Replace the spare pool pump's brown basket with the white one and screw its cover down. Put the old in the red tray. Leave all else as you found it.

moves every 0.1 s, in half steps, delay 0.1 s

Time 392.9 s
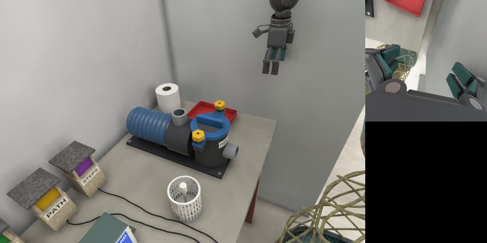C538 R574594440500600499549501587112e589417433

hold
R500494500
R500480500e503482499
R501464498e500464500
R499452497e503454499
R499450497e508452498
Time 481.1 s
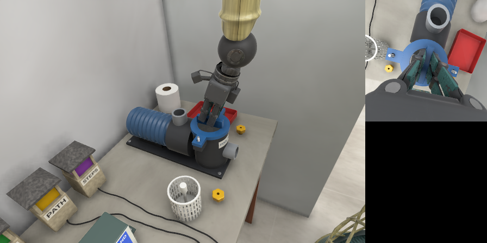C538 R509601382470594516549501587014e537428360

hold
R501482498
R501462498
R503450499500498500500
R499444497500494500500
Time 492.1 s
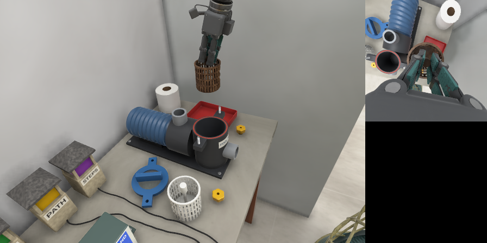C538 R513573425476596513550500587016e566404393

R503582556
R502594534
R502600515500502500500
R502596504
R501584498
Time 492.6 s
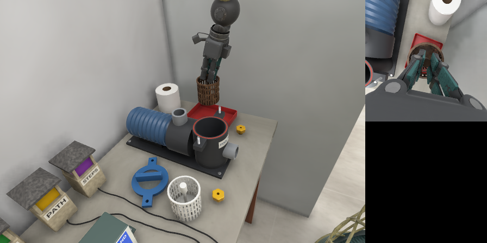C538 R513597436476596514551500586016e555423411

R502564497
R502540497
R502518497
hold
hold
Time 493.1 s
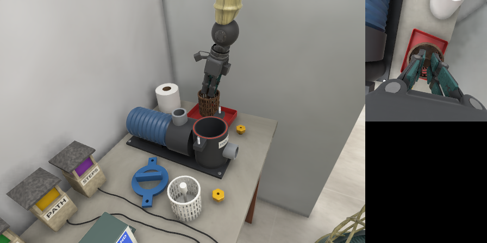C538 R514610437476596514551500586016e547436416

hold
hold
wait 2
R500496496
hold
hold
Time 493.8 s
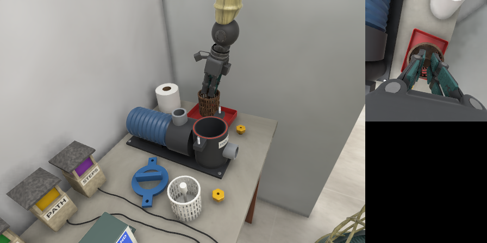C538 R514610436476596514551500586016e547436416

hold
R502510501
R502524501
R501534498
R501536498
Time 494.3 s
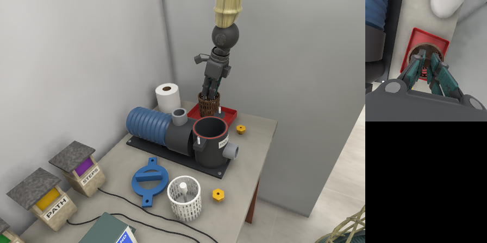C538 R514613436476596514551500586016e545438417

R501528498
R501518498
R501512498
R501510498
R501506498
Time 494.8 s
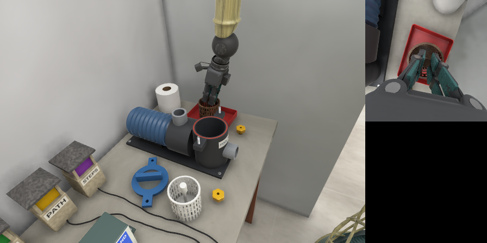C538 R514620436476596514551500586016e542445418

hold
hold
R500498500
hold
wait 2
R501500498500500500514
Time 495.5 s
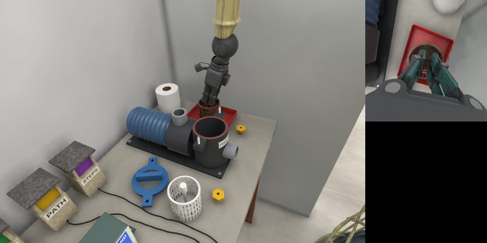C538 R513620436476596514551500586015e542445418

hold
hold
hold
hold
R501486498
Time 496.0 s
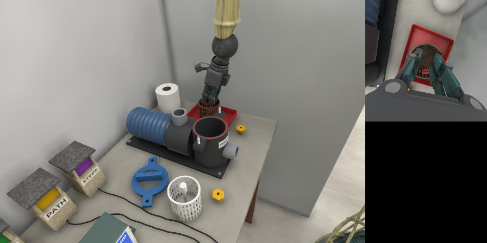C538 R513620436476596514551500586030e542446418

R503472499
R503454499
R501440498500496500500
R500426493500492500500
R498414485500488500503
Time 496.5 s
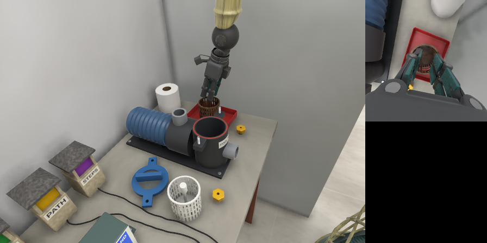C538 R513611436476596514550500586030e546437417

R490414466500482500503
R485422444500480500500
R481446425501480498500
R476470410501482498500
R473492403500484500500
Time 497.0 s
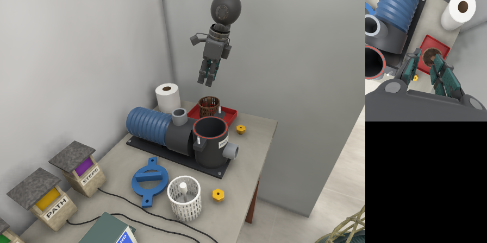C538 R511591425474596510536500593033e555419407

R474504402500484500500
R474510402500484500500
R475510400499486502503
R475508400497486501500
R475508400498486499500
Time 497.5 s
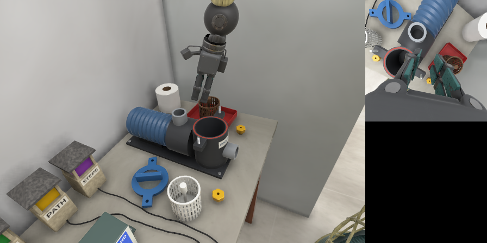C538 R504591398473596506522500598034e548419387

R474510402500484500500
R474510402499484502500
R474508402499486502500
R475508403500486500500
R475510403498486499503
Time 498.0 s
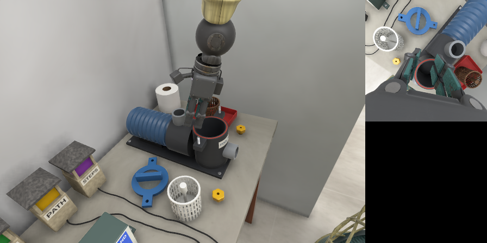C538 R496594371472596502508500600036e542422366

R474510402497484501500
R475510403499484502500
R476514405500486500500
R479526419500486500500
R484544438500486500500
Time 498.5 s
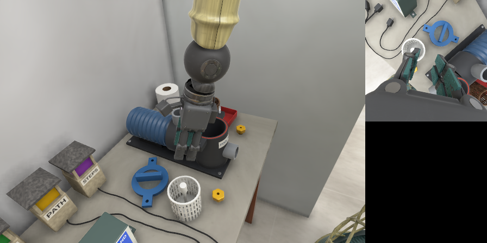C538 R490597344472596499494500600039e539426346

R490548466497488501500
R496540488497492501500
R501524498
R501508498500498500500
hold
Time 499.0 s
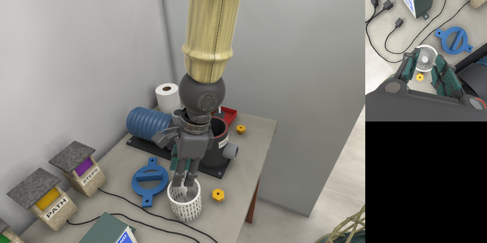C538 R487608335472596496486501599039e533436342

hold
hold
hold
R502498501
R502498501
